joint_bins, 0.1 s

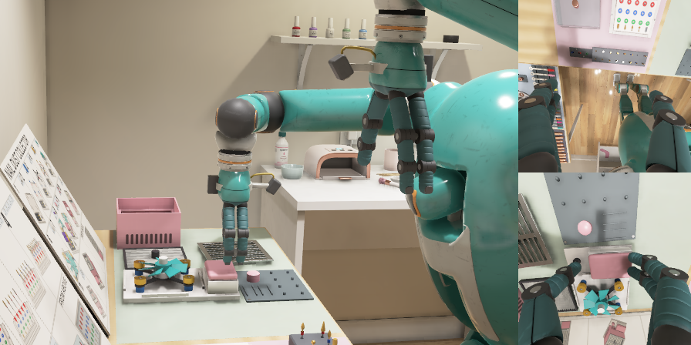R joints 92 55 -61 107 85 -95 -14, 475 -128 80, 1 -1 -100, 8 100 0, 67, tips 0 -43 146, 12 41 147, -12 41 147. L joints 115 94 -56 114 -60 111 -35, 383 302 318, 0 0 -100, 0 -100 0, 126, tips 0 75 145, 12 -74 147, -12 -74 147. Torso joints 420. Base. Camera 746 1070 481, -25 -95 -21, -97 25 4

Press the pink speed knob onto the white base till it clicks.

122 135 129 140 127 130 132 108 128 129 128 128 125 128 128 125 128 128 128 128 128 128 128 128 255 128 128 128 128 128 128 128 128 128 128 128 128 128
